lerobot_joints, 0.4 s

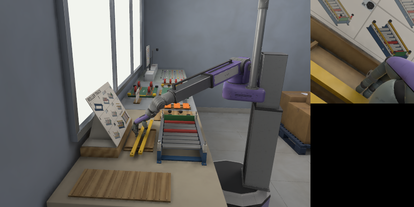R joints -53 78 292 -27 -49 57, 602 663 33, -2 10 -99, 98 20 0, 23, tips 15 29 122, 21 66 123, 4 67 123, -12 67 119, -28 69 108. Torso joints 700. Base. Camera 119 1876 633, 29 -91 -29, -95 -31 1
{"j1.pos": -53.3, "j2.pos": 77.5, "j3.pos": 291.8, "j4.pos": -26.9, "j5.pos": -48.6, "j6.pos": 56.7, "grip.pos": 25, "thumb_x.pos": 15.1, "thumb_y.pos": 28.6, "thumb_z.pos": 122.2, "index_x.pos": 21.0, "index_y.pos": 66.3, "index_z.pos": 122.8, "middle_x.pos": 4.0, "middle_y.pos": 67.0, "middle_z.pos": 122.9, "ring_x.pos": -12.5, "ring_y.pos": 67.0, "ring_z.pos": 119.3, "little_x.pos": -28.0, "little_y.pos": 68.8, "little_z.pos": 107.8, "t1.pos": 699.8, "forward.pos": 0.0, "left.pos": 0.0, "turn_left.pos": 0.0}

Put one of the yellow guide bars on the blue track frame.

{"j1.pos": -52.9, "j2.pos": 77.2, "j3.pos": 288.2, "j4.pos": -25.2, "j5.pos": -46.0, "j6.pos": 52.3, "grip.pos": 0, "thumb_x.pos": 17.2, "thumb_y.pos": 52.1, "thumb_z.pos": 113.2, "index_x.pos": 20.5, "index_y.pos": 54.0, "index_z.pos": 119.9, "middle_x.pos": 4.0, "middle_y.pos": 59.6, "middle_z.pos": 120.5, "ring_x.pos": -12.5, "ring_y.pos": 61.2, "ring_z.pos": 119.3, "little_x.pos": -27.8, "little_y.pos": 63.4, "little_z.pos": 107.8, "t1.pos": 699.8, "forward.pos": 0.0, "left.pos": 0.1, "turn_left.pos": 0.0}
